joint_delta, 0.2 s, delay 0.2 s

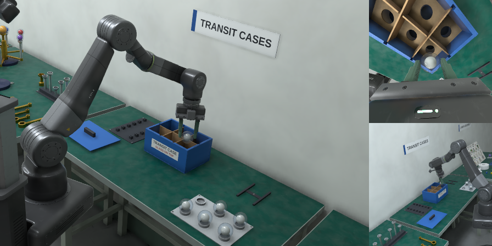R joints 27 43 71 -5 70 -52, 512 -330 945, -11 -4 -99, 45 -89 -1, 49. Torso joints 428. Base. Camera -908 -827 1729, 84 31 -44, 39 -91 11

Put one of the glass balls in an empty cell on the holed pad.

R500527524498446506494 B500500500
